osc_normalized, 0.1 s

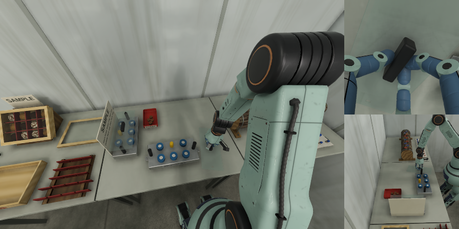R 321 -118 841, 0 1 -100, 33 94 0, 10, tips 0 -18 146, 6 8 142, -7 8 142. Base. Camera 48 190 1519, 63 -17 -75, -25 -97 0

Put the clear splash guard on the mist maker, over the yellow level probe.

[0.000, -0.001, 0.045, 0.000, 0.000, 0.000, 1.00, 0.000, 0.006, -0.004, 0.012, -0.005, 0.011, -0.009, -0.002, 0.011, 0.000, 0.000, 0.000]
